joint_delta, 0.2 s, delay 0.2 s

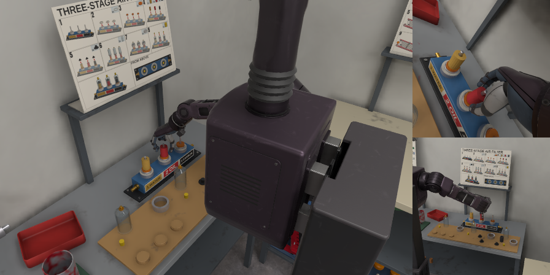R joints 34 50 -46 68 73 -39 -19, 543 -333 114, 0 0 -100, 94 34 0, 40, tips 13 13 104, 20 65 106, 5 65 105, -8 34 55, -18 33 49. Torso joints 851. Base. Camera -91 410 852, 42 -70 -58, -85 -53 2

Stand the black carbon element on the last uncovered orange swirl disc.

R508557513602457451611501t500500500i500500500m500501500r500500500l500500501 B500500500
